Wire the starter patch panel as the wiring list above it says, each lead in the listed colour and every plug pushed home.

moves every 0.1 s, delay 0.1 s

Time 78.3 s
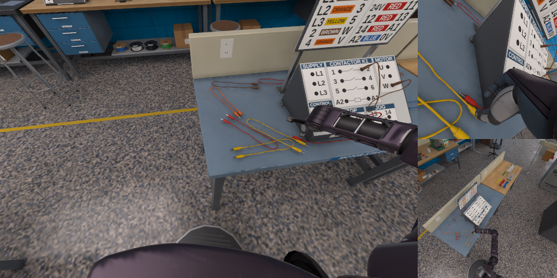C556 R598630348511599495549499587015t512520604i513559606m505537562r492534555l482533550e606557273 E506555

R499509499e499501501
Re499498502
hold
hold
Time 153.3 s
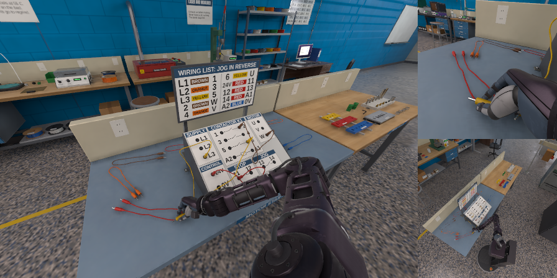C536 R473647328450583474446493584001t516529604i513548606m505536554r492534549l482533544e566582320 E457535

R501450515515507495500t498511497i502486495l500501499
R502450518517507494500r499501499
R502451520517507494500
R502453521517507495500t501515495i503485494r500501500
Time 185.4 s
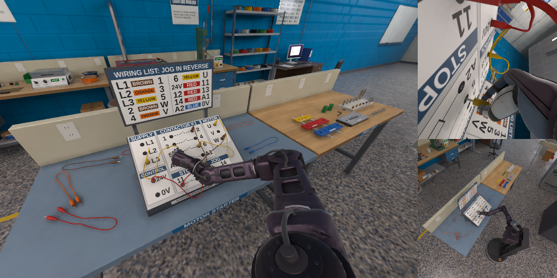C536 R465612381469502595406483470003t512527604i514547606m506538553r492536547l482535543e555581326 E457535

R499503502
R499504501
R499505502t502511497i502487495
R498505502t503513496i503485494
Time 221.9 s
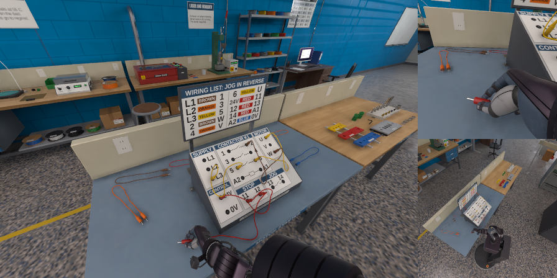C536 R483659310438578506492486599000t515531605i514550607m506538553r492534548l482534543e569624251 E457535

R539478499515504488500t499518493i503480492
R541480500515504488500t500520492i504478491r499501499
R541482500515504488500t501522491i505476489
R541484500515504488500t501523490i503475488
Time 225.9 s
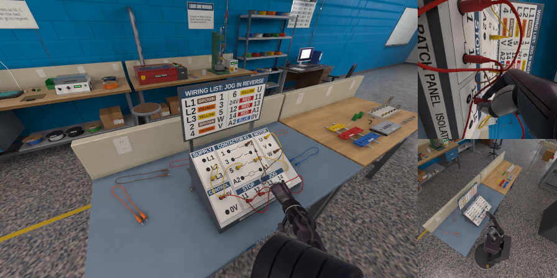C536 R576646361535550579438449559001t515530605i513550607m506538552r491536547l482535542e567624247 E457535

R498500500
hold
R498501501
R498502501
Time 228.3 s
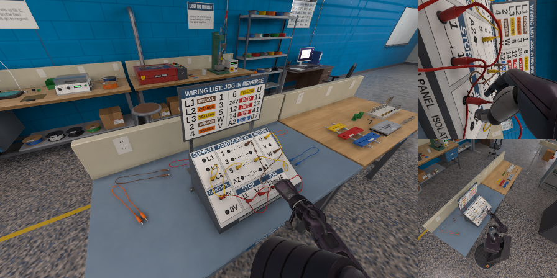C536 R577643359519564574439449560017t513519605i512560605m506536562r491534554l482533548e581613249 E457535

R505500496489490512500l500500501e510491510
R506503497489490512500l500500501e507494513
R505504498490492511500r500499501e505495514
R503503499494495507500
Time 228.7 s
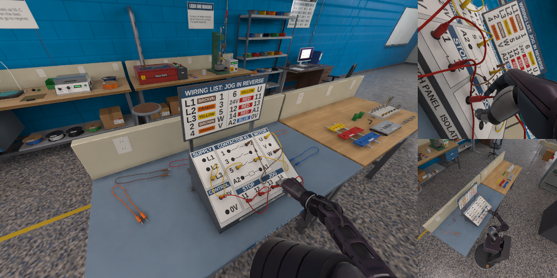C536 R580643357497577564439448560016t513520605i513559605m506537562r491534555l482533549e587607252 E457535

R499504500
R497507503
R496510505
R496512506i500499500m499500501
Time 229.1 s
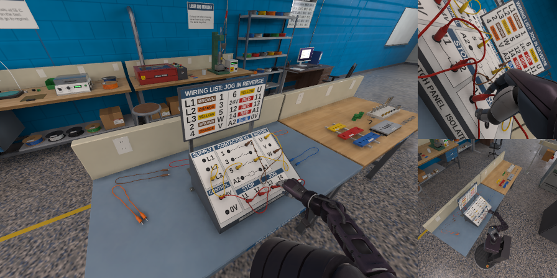C536 R580645358492578562440447559016t513520605i513559605m506537562r491533556l482534549e587607255 E457535

R495516507
R496515507
R497511506i501497501m500499500
R499506502
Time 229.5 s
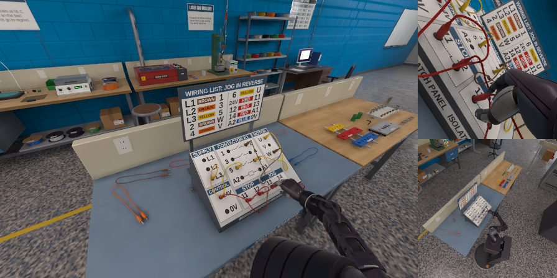C536 R579647360491577563440445559017t513520605i512560605m505537563r491533556l482534549e586610259 E457535

R499502501
R499499501i501496500
R498496501
R494494504
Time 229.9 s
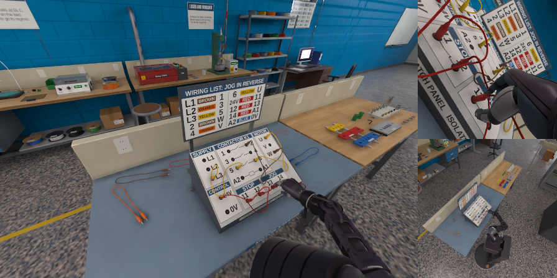C536 R579646359491578562440447559015t513520605i512558606m505536562r491533556l482534549e587608257 E457535

R492493506m500501500
R493494505
Ri500502500
hold
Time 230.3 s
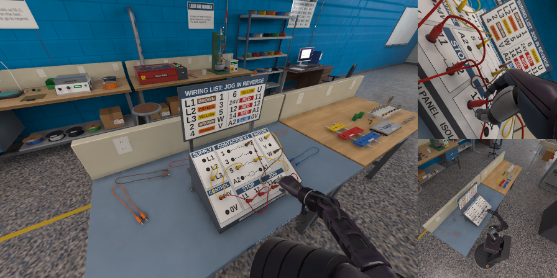C536 R577644360492579561440447560014t513520605i513556605m505537562r491533556l482534549e588606257 E457535

hold
hold
R499497499
R500485494501501501500
R501471489503503502500
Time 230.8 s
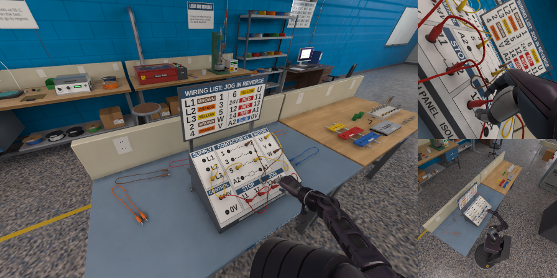C536 R577644360492579561440447560015t513520605i513558605m505537562r491533556l482534549e588606257 E457535

R500459488508507504500
R497454489513510506500
R493452492515511507500
R490452495515511508500
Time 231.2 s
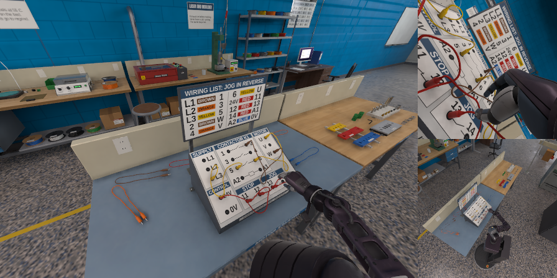C536 R578629356494572569448438559015t513520605i513558605m505537562r491533556l482534549e590602248 E457535

R488451498515511508500
R488454499513511507500
R489462500508508505500
R491472501502504504500
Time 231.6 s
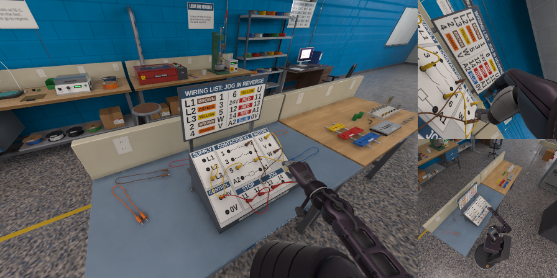C536 R574609355499556583464423552015t513520605i513558605m505537562r491533556l482534549e590600241 E457535

R492479501498502503500e518468506
R493481501497502502500e512478506
R493482501497502501500e505491504
R489481501496502502500e502498505
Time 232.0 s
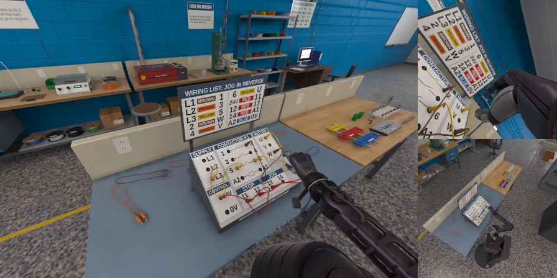C536 R571599355500557582470421554015t513520605i513558605m505537562r491533556l482534549e597589243 E457535

R478480502493503503500e504496513
R467483503490504504500e505497522
R462499504490504505500e499511525
R465515503491504505500e490528522
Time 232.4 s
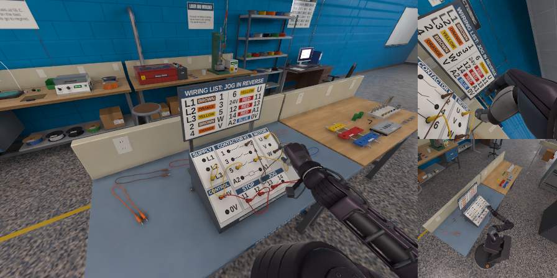C536 R564592356501564577476426562015t513520605i513558605m505537562r491533556l482534549e598587248 E457535

R478516502e490525513
R491507500e495510505
Re500501500
hold
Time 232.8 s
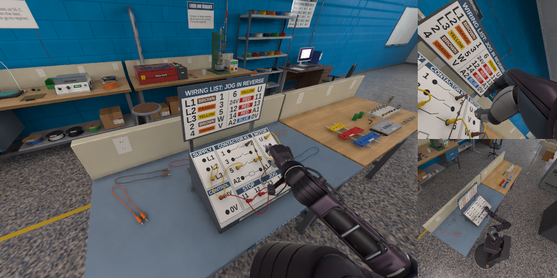C536 R555596356501570571481430569015t513520605i513558605m505537562r491533556l482534549e595595253 E457535

hold
B500500503
B502499513
B505498528
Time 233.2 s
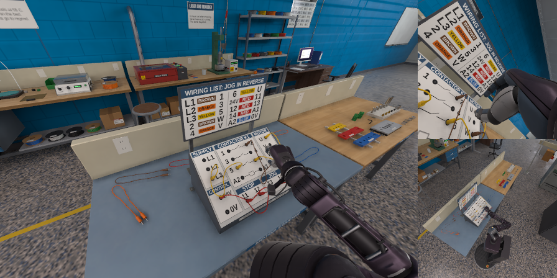C536 R555596356501570571481430569015t513520605i513558605m505537562r491533556l482534549e595595253 E457535

B508496543
B511495556
B513495566
B514495573
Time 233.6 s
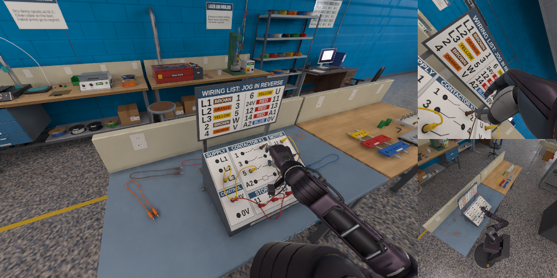C536 R555596357501570571481430569015t513520605i513558605m505537562r491533556l482534549e595595254 E457535

B514495577
B514494578
B513494574
B513495569
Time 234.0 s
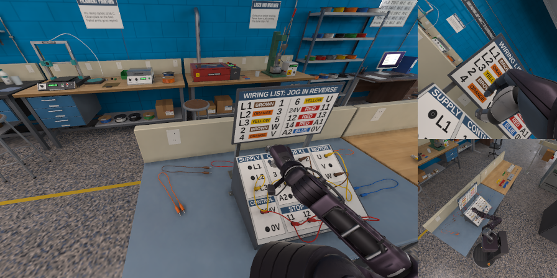C536 R555596356501570571481430569015t513520605i513558605m505537562r491533556l482534549e595595253 E457535

B511496560
B509497548
B506497534
B504498518
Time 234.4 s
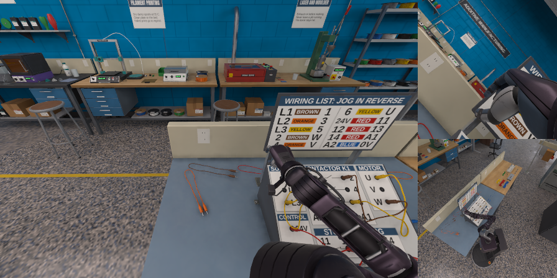C536 R555596356501570571481430569015t513520605i513558605m505537562r491533556l482534549e596595253 E457535

hold
hold
hold
hold
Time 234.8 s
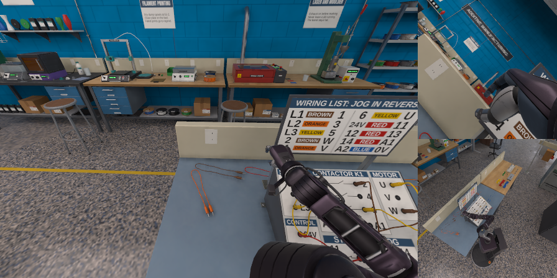C536 R555596356501570571481430569015t513520605i513558605m505537562r491533556l482534549e595595253 E457535

hold
hold
R494512499496502502500e492514502
R489526498491505504500e486524506
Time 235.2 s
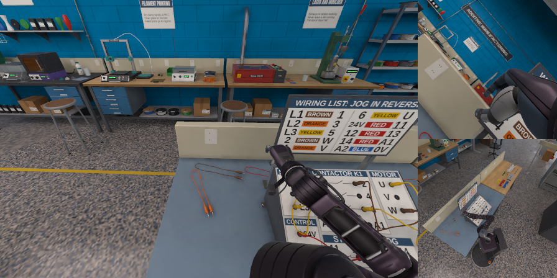C536 R555596356501570571481430569015t513520605i513558605m505537562r491533556l482534549e595595253 E457535

R484537504488507506500e484527514
R483543511486508506500
R486543522485508507500
R489541531484508507500
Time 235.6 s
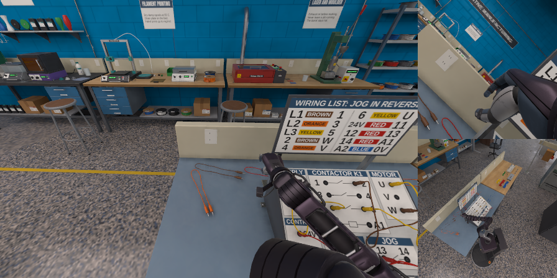C536 R550610357501580560492440580015t513520605i513558605m505537562r491533556l482534549e589605258 E457535

R491538537484508507500
R492537539484509507500
R494535541484509508500
R494534541485508508500e483496548
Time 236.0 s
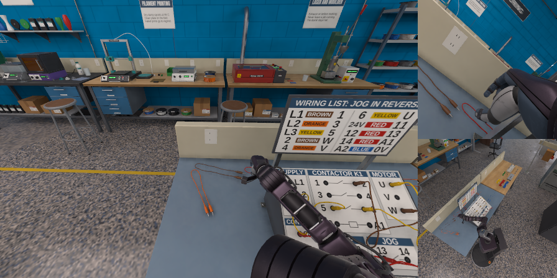C536 R547627371498591541508460591015t513520605i513558605m505537562r491533556l482534549e583609276 E457535

R495535541485508508500
R496536539485508507500
R496537535485508507500
R496536530487508506500
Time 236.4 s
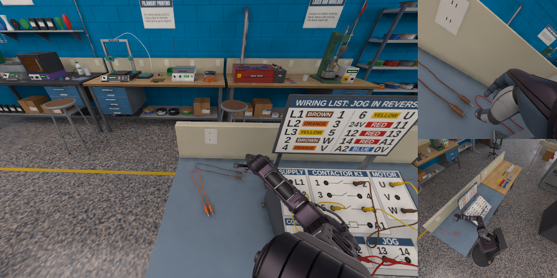C536 R545642387492598520522482596015t513520605i513558605m505537562r491533556l482534549e574608295 E457535

R497534522490506505500
R498528513493504504500
R499517505
hold
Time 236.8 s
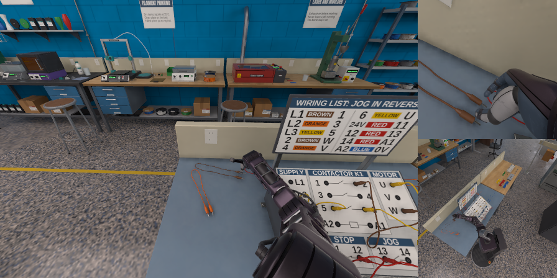C536 R544656396486599505531499595015t513520605i513558605m505537562r491533556l482534549e563608306 E457535

hold
hold
hold
hold
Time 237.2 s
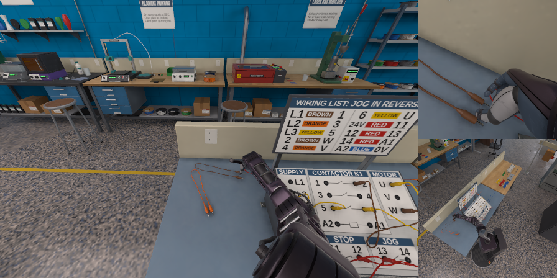C536 R544658396485599505531500595015t513520605i513558605m505537562r491533556l482534549e561608306 E457535

R500499498
hold
hold
hold
R499505506502499500500t500501500
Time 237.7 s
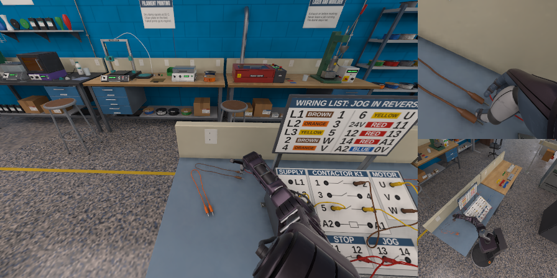C536 R544658396485599505531500595015t513520605i513558605m505537562r491533556l482534549e562608306 E457535

R499510513504499500500t500502500i500499500l501499501
R498514513504499500500t500506499i500494499m500500499r500500499l501499500
R498514508503499500500t500501500i499500500m500499500l500500501
R499513503i500501500m500500501
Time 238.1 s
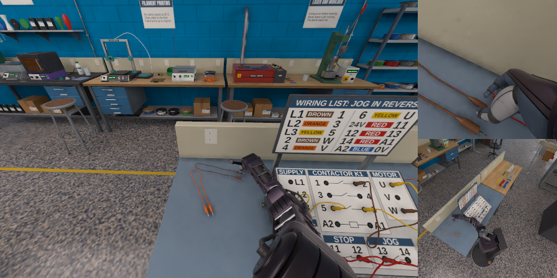C536 R544662400485599509530496595010t513523604i513555605m505537562r491533556l482533550e558608308 E457535

R499512500m500500501
R499507499
hold
hold
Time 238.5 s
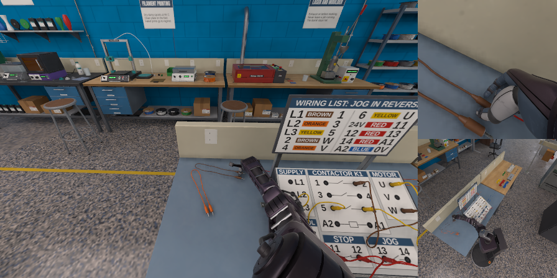C536 R543665402485598510529495595012t512522604i513557605m505537563r491533555l482533550e555609310 E457535

Rt500504500i499496500
hold
R500503499t500505500i500496500
Rt500505500i500495500
Ri501495500
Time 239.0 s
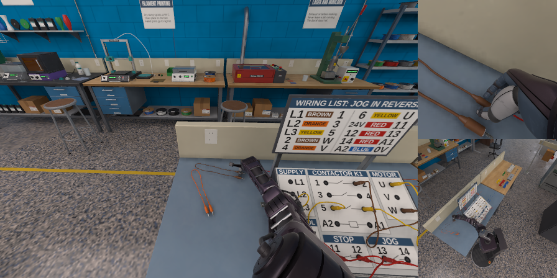C536 R543665402485598510529495595008t513524604i513554605m505537563r491533555l482533550e555609310 E457535

Rt500505500i501495500
Rt500505500i501495500
Rt500504499i500497499
Rt501509497i501493497m500500498r500501499l501500498
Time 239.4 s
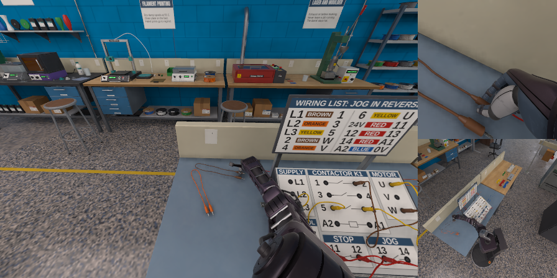C536 R544665402485598510529495595004t513527605i513550606m505537563r491533555l482533550e555609310 E457535

Rt501514495i502488495m500500497r500500497
Ri502488495l501500498
Rt501514495i502488495m500500497r500500498l500500498
Rr500500498l500500498
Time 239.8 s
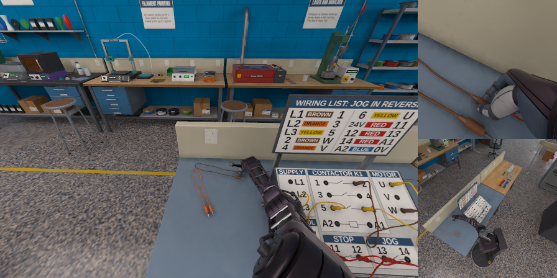C536 R544666402485598510529495595002t513528604i514548605m505537560r492534553l482533548e555609310 E457535

Rm500500497r500500498
Ri502488496r500500498l501500498
hold
R497498499500498500500t501519493i503483493m500500497r500500498l500500498
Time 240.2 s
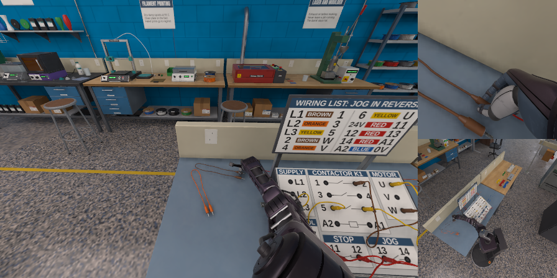C536 R544666402485598510529495595002t513528604i513548605m505537557r492533550l482533546e555609310 E457535

R493489498500495500500t502520492i504481491r500501498
R486484496500490500500t502517494i503483493l500501498
R480486492499485500500t501511497i502489496m500500498r500501499
R475493490499482501500t501509497i501492497m500501498r500501499
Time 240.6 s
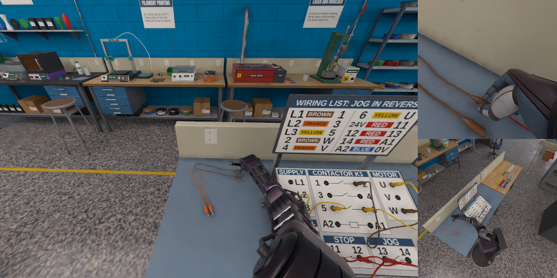C536 R540662400484598508520496598002t513528604i514548605m505537554r492534548l482534544e557608309 E457535

R474497491499482501500t501510497i501490497l500501499
R474499491499482501500i501491497r500501499
R474499491499481500500
R473499491499481500500r499501499
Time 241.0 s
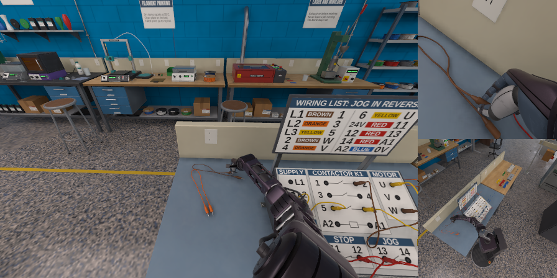C536 R529661396482598502495497600003t512528604i513549605m505538553r492535547l482535543e559607309 E457535

R473500491498482501500
R473501491498482501500
R474503491499481501500
R478507492499483501500
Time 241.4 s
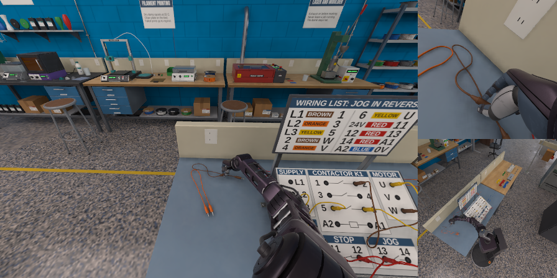C536 R519661393482598495469499595003t512528604i513549605m505538553r491536547l482535543e557607311 E457535

R484513493499486500500
R491512496499491500500
R496507498
hold
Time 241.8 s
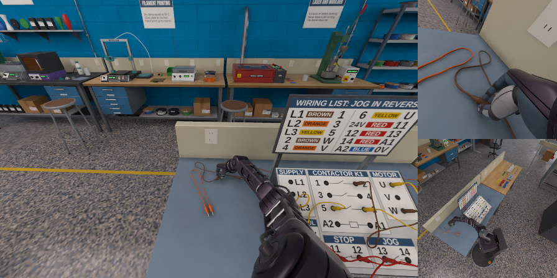C536 R513666391483598491453500588003t512528604i513549605m505538553r491536547l482535543e551607313 E457535

Rt502511497
R499501498t502513496i502488495
Rt503515495i503486494
Rt503517494i503484493
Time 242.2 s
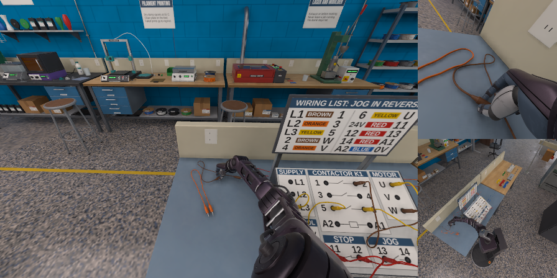C536 R513666391483598491453500588002t512528604i513548605m505538553r491536547l482535543e551607313 E457535

Rt503519493i503483493
Rt503521492i503481491
R500501499501500499500t503518493i502483492
R499501498503500493500t503514495i500486494
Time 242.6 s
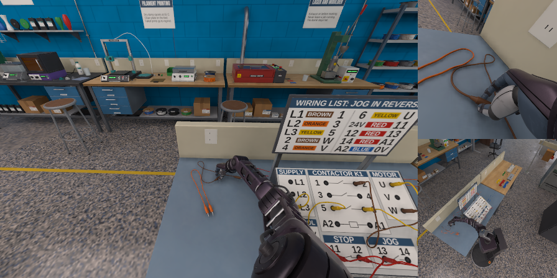C536 R513666391483598491453500588002t512529604i514548605m505538553r491536547l482535543e551607313 E457535

R499501498506500487500t503511496i502490496
R498501497508500484500t502509497i501491497
R497501497509500484500t502508498i501492498
R497501497509501484500t501507498i501494498m500500501r500500501
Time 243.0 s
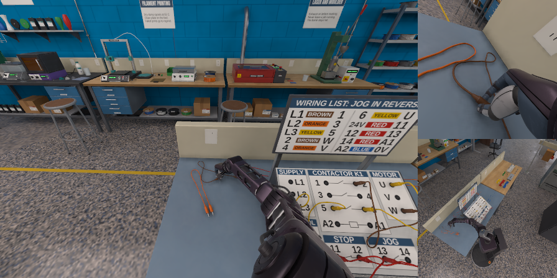C536 R513666391500600500452500588003t513528604i513549605m505538552r491536547l482535543e552608312 E457535

R497502498509501483500t501506498i501494498l500500501
R497502498508500483500i501495498m500499502r500500502
R497502498508500483500t501506499i501495499l501499502
R498503498509500483500t501505499m500500502
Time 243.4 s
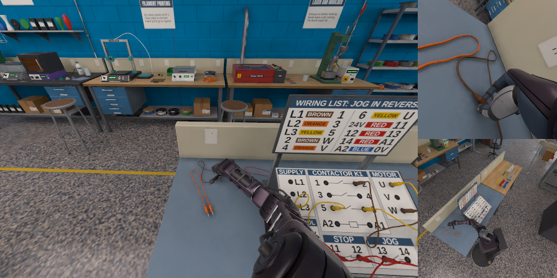C536 R513666391522597511452500588003t514528604i513549605m505537554r491536548l481535543e551610311 E457535

R498503498509500483500m500500502r500499501
R498504498509500483500i500496499l500500501
R498504498509501484500t500505499
R498504498509501484500m500500501r500500501
